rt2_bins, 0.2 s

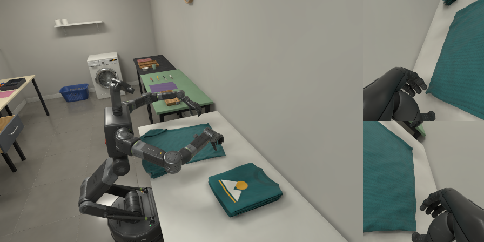R 635 -226 902, 23 0 -97, 56 82 13, 46, tips 15 17 124, 21 77 126, 4 78 126, -13 78 122, -28 80 109. L 656 245 912, 20 0 -98, -65 75 -13, 45, tips 15 -17 124, 21 -77 126, 4 -77 125, -12 -78 122, -28 -79 109. Base. Camera 108 -1335 1817, 22 84 -50, 95 -29 -7

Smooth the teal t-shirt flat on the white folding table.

0 128 129 118 129 129 128 132 128 128 128 128 128 128 128 128 128 128 128 128 128 128 128 143 120 116 130 127 118 134 128 128 128 128 128 128 128 128 128 128 128 128 128 128 128 128 128 128
